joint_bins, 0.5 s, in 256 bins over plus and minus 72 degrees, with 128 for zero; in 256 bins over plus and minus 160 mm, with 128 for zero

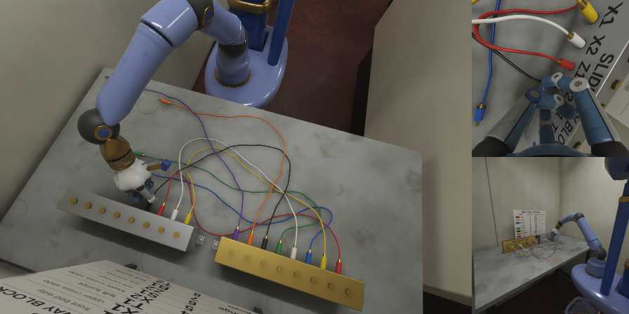R joints 5 35 -13 76 36 57 -29, 676 -53 60, 39 29 -88, 92 -11 37, 18, tips 0 28 102, 6 -10 138, -7 -9 139. Torso joints 397. Base. Camera 701 199 676, -34 -9 -94, -30 96 2

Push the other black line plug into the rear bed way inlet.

128 130 128 124 128 129 129 13 128 128 128 129 129 128 127 129 129 128 128 128 128
